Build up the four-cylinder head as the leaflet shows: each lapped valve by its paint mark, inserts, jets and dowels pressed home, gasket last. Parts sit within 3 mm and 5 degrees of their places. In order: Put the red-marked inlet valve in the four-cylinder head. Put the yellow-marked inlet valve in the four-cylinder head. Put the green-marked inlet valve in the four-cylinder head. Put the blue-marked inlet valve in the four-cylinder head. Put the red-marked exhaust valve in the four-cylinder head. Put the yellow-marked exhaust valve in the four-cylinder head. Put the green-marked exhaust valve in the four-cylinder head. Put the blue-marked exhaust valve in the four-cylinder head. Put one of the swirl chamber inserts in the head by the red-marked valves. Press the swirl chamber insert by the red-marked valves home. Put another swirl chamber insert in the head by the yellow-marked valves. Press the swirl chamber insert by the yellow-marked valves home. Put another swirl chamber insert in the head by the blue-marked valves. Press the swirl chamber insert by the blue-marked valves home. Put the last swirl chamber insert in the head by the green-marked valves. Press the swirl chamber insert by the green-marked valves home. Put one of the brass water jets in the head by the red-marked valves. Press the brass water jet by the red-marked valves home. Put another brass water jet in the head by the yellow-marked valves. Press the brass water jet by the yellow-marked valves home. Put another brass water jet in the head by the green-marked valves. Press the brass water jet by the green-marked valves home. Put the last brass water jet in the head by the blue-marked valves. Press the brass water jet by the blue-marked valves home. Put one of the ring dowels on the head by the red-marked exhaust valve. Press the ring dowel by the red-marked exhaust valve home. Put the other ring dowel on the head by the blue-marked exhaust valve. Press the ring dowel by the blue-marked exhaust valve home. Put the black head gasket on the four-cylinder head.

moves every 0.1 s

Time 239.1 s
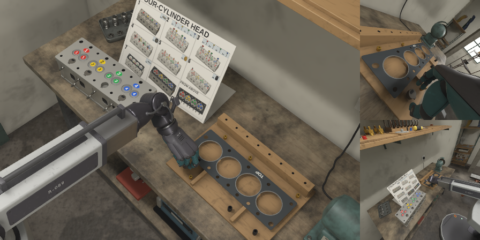C554 R503809431494600493581500441041t515518622i524575623m506573623r492531578l482532570e464754430

R501501500498498501500t500497500i500498500m500499500r500500499
Rt500501499i500495499m500496499r500500498l501500499
Rt500498500i500498500m500499500r500501500l500501500
Rt500504500
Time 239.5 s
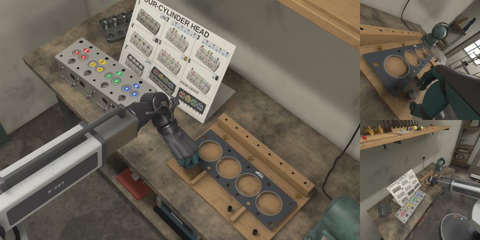C554 R503810431494599491581500442037t515519622i524571623m506571622r492531578l482532570e464754430

Rt500505500
Rt500505499i500499500m500498500r500500499l501500500
Rt500502500i500501500m500501500l501500501
Rt500501500i500501500m500501500
Ri500501500
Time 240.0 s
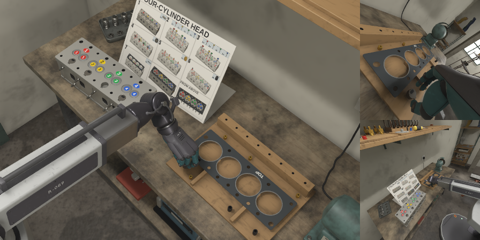C554 R503810431494599491581500442033t515523622i524571623m506571623r492532578l482533570e464754430

hold
hold
R503507500
R505514500
R505514500
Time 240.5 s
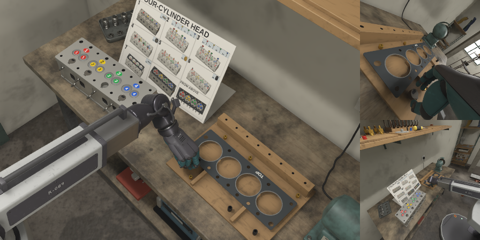C554 R504813431494599491581500442033t515523622i524572623m506572623r492532578l482532570e465757431

R502509499
R501504499
hold
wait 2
Rt500503500i500496500m500497500
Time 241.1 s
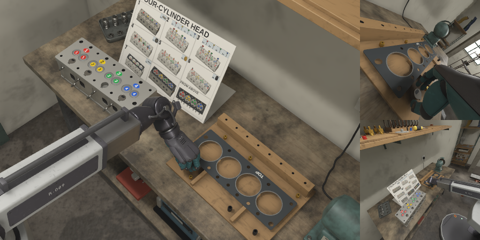C554 R504815431494599491581500442033t515523622i524572623m506572623r492532578l482532570e466759431

Rt500505500i500495500m500496500
Ri500495500m500496500
Rt500504500i500495500m500496500
Rt500504500i500495500m500496500
